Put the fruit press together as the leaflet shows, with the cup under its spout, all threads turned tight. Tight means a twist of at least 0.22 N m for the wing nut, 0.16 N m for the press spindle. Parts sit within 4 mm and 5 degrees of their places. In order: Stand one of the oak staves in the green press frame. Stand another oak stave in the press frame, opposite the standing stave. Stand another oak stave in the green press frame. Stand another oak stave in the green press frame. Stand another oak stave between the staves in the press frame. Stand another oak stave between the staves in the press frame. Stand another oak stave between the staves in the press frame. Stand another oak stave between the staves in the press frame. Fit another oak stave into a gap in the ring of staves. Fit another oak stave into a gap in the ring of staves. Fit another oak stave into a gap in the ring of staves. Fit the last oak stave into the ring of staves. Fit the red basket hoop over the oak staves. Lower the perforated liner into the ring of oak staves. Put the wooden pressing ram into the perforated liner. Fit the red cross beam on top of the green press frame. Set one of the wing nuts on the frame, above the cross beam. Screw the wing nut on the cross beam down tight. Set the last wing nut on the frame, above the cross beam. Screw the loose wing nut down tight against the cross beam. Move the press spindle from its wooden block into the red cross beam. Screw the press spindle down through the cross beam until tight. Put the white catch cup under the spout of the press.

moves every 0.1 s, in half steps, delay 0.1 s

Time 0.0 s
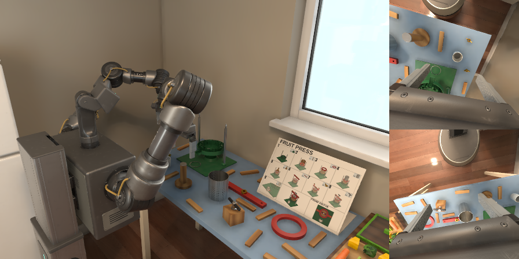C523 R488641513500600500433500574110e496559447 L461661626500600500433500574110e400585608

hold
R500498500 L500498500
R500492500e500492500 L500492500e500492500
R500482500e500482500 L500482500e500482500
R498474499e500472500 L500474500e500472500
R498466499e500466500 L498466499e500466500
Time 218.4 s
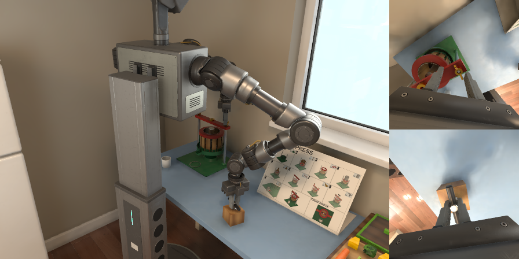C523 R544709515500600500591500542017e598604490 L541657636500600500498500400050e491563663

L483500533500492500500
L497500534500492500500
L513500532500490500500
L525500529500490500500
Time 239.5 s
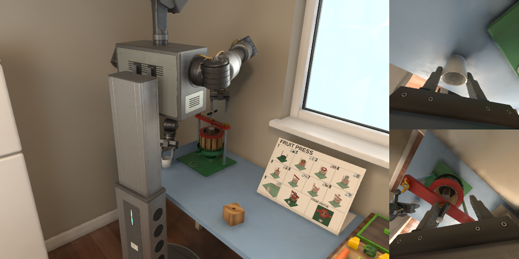C523 R538652661500600500600500507072e560553611 L459719631487591460595500470055e432612684

R528502474500492500500
R518502466500492500500
R507502461500490500500
R497500461500490500500
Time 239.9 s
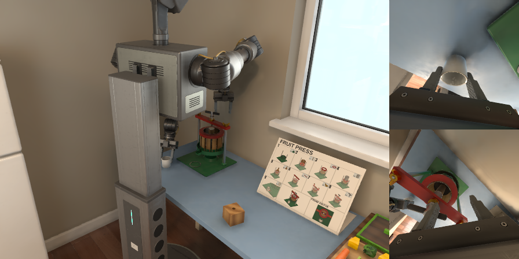C523 R542652656500600500599500511072e565552608 L459719631487591460595500470055e432612684

R487500466500492500500
R479500472500492500500
R471502481500492500500
R467502493500490500500
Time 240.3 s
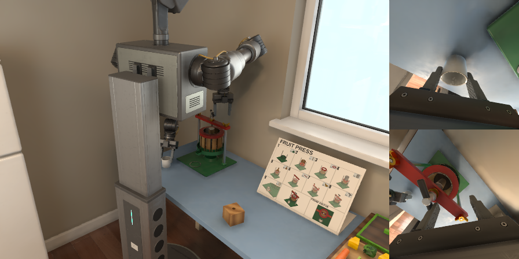C523 R539652650500600500599499517072e569551606 L459719631487591460595500470055e432612684

R463502503500490500500
R463502516499492502500
R468500528499492502500
R475500536500492500500
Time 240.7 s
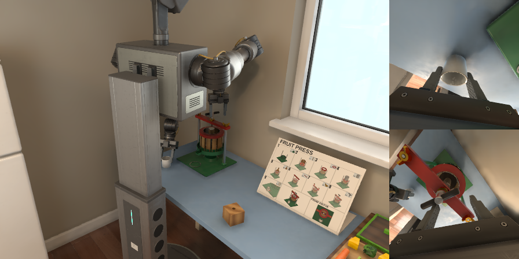C523 R532653652500600500597500524072e563552609 L459719631487591460595500470055e432612684

R485500542503492500500
R494502545502492501500
R506502542500492500500
R514502536500492500500
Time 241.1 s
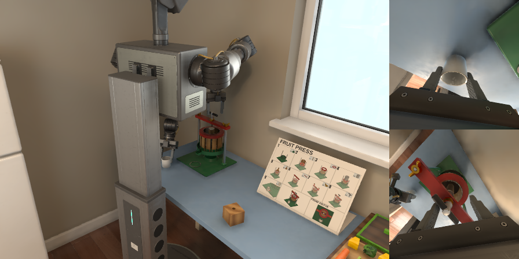C523 R530653660500600500595500530072e556553613 L459719631487591460595500470055e432612684

R524502528500492500500
R530502517500492500500
R535502506501492498500
R536502494501492498500
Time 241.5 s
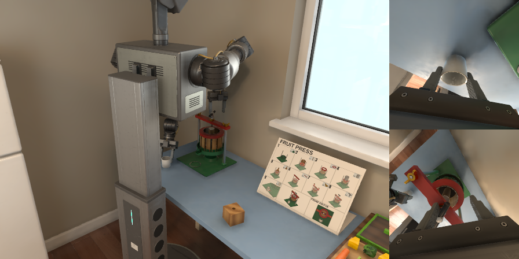C523 R535653664500600500594500535072e555554613 L459719631487591460595500470055e432612684

R534502482500492500500
R528502474500492500500
R518502466500492500500
R510502461500492500500
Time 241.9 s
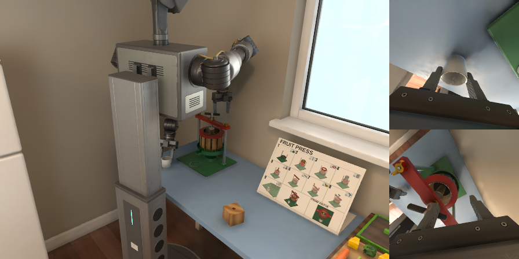C523 R541654660500600500592500540072e562553610 L459719631487591459595500470055e432612684

R498500462500492500500
R489500467500492500500e513486490
R478500473500490500500
R471502481500490500500
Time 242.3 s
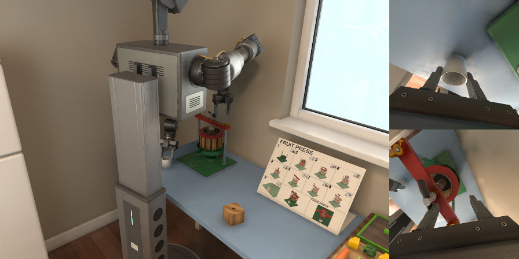C523 R540654654500600501590499544072e565551608 L459719631487591460595500470055e432612685

R464502493499492502500
R461502506499492502500
R462502517500492500500
R464502524500492500478
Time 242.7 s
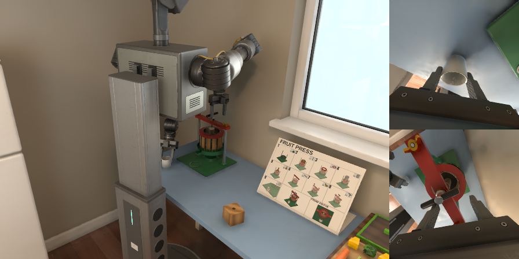C523 R533655654500600500586500550072e561551610 L459719631487591460595500470055e432612685

R461500512
R463500495500492500500
R478500489500468500500e496498502
R492500494500440500500e500500500
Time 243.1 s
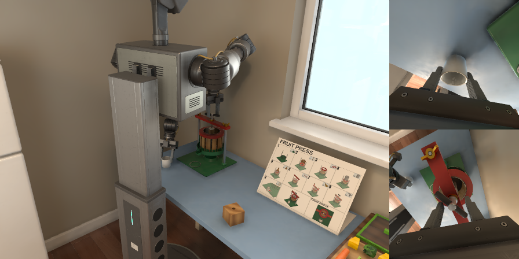C523 R526655654500600500581500559050e557551612 L459719631487591460595500470055e432612685

R501500498500424500500e500498500
R501500498500420500500e500500500
R500498500500420500500
R498500499500424500500e500498500
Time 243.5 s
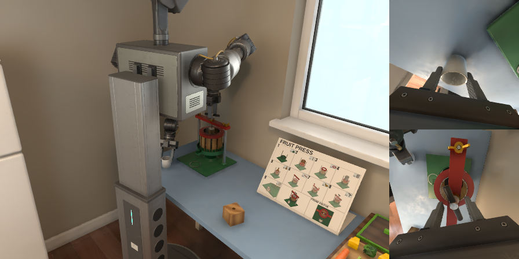C523 R526655654500600500539500592050e556551612 L459719631487591460595500470055e432612685

R500498500500450500500
hold
hold
hold
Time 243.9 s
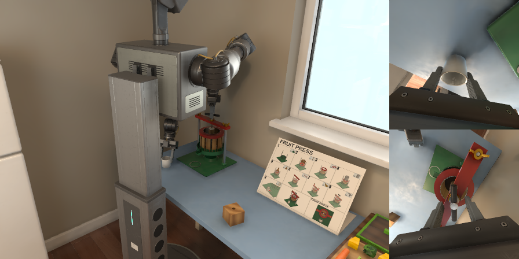C523 R526655654500600500518500598050e556550612 L459719631487591460595500470055e432612684

R500504500500512500490
R498508499500524500482
R498510499500530500500
R500508500500528500460
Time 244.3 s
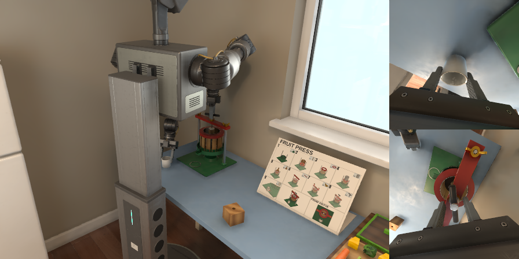C523 R526656654500600500528500596034e557552612 L459719631487591460595500470055e432612684

R501506498500518500500
R501502498
hold
R501502498500506500500
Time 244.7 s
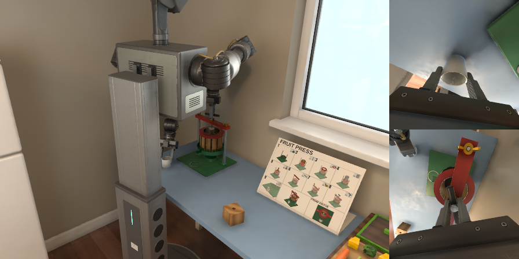C523 R526656654500600500538500592017e557553612 L459719631487591460595500470055e432612684

R501502498500544500500
R501504498500584500500
R501504498500610500500
R501504498500616500500
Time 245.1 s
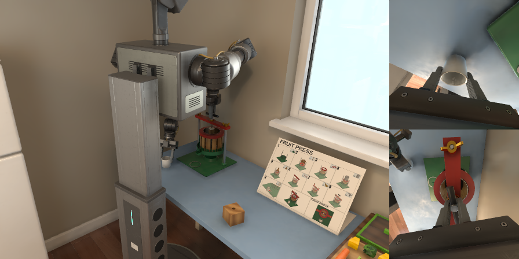C523 R526656654500600500569500573017e558555612 L459719631487591460595500470055e432612684

R501504498500616500500
R500504497500608500500
R500502497500574500500
hold
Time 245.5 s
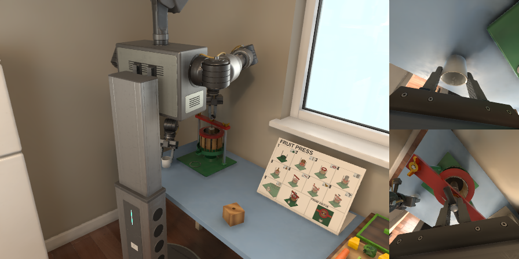C523 R526657654500600500600500503017e561563611 L459719631487591460595500470055e432612684

hold
hold
R500502500500504500527 L501474498
L506450500500498500500
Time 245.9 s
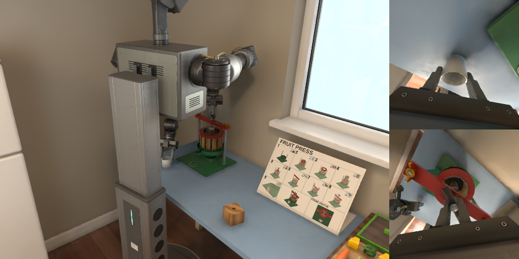C523 R526657654500600500600500501017e561563611 L459719631487591460595500470055e432612684

L514448499504486501500
R498500499 L522464495510472503500
L532478493516448506500
R498496499 L539486494520430507500
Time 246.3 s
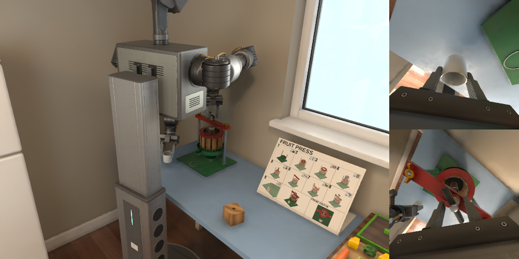C523 R526657654500600500600500499044e561563611 L463709631493593464599503488055e430608687

R500480500 L545488493520418504500
R501462498 L550488493520414501500e494516492
R506452490500496500500e511452493 L553488493517412499500e498520490
R511456481500492500500e516442487 L555488491511412496500e500524487
